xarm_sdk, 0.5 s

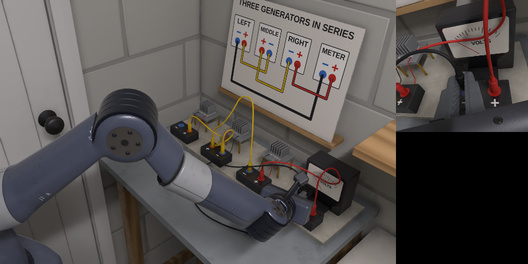R 467 -574 89, 88 -25 -41, -28 -96 -1, 10. Camera -298 -570 760, 79 26 -56, 32 -95 0
arm.set_servo_cartesian([466.8, -574.0, 88.7, -178.5, -66.0, -17.4])
arm.set_gripper_position(79)

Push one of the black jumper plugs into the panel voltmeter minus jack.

arm.set_servo_cartesian([478.6, -578.3, 85.5, -179.4, -67.4, -16.5])
arm.set_gripper_position(0)
